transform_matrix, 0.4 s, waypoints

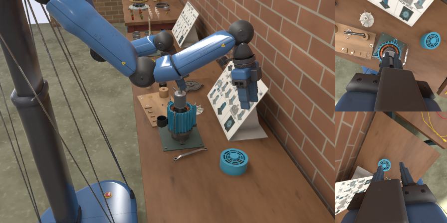R 653 -333 382, 17 -19 -97, -74 -67 1, 46. L 493 6 275, 33 9 -94, 27 -96 0, 13. Base. Camera 284 -1138 906, 11 83 -55, 99 -14 -2
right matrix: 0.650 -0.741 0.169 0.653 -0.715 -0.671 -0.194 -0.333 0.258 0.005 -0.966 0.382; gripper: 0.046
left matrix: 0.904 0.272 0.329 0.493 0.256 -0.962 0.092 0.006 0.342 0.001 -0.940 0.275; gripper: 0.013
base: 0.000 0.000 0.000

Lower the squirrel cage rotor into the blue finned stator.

right matrix: 0.650 -0.741 0.170 0.652 -0.715 -0.671 -0.194 -0.333 0.258 0.004 -0.966 0.382
left matrix: 0.904 0.272 0.330 0.492 0.256 -0.962 0.092 0.006 0.343 0.001 -0.939 0.238; gripper: 0.006
